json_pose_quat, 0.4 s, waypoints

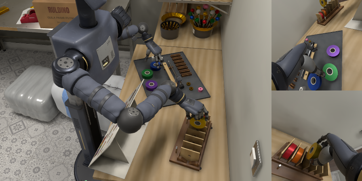R 576 21 177, 26 1 -97, 97 4 26, 45, tips 14 5 124, 15 86 125, 6 45 63, -10 43 56, -22 42 51. L 189 390 128, -2 -13 -99, -96 27 -2, 91, tips 15 7 125, 23 -97 127, 7 -100 125, -10 -40 66, -21 -39 59. Base. Camera 698 -834 1170, -33 64 -69, 90 43 -4
{"right": {"position": [0.576, 0.021, 0.177], "rotation": [0.090, 0.687, 0.715, 0.095], "gripper": 0.045, "thumb": [0.014, 0.005, 0.124], "index": [0.015, 0.086, 0.125], "middle": [0.006, 0.045, 0.063], "ring": [-0.010, 0.043, 0.056], "little": [-0.022, 0.042, 0.051]}, "left": {"position": [0.189, 0.390, 0.128], "rotation": [0.046, 0.602, -0.796, 0.045], "gripper": 0.091, "thumb": [0.015, 0.007, 0.125], "index": [0.023, -0.097, 0.127], "middle": [0.007, -0.100, 0.125], "ring": [-0.010, -0.040, 0.066], "little": [-0.021, -0.039, 0.059]}, "base": [0.000, 0.000, 0.000]}

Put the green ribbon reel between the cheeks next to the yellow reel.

{"right": {"rotation": [0.089, 0.687, 0.715, 0.096], "gripper": 0.030, "thumb": [0.015, 0.021, 0.123], "index": [0.016, 0.071, 0.124], "ring": [-0.011, 0.042, 0.057], "little": [-0.022, 0.041, 0.051]}, "left": {"position": [0.149, 0.395, 0.069], "rotation": [0.001, 0.540, -0.841, -0.003], "index": [0.024, -0.101, 0.126], "little": [-0.021, -0.039, 0.058]}}
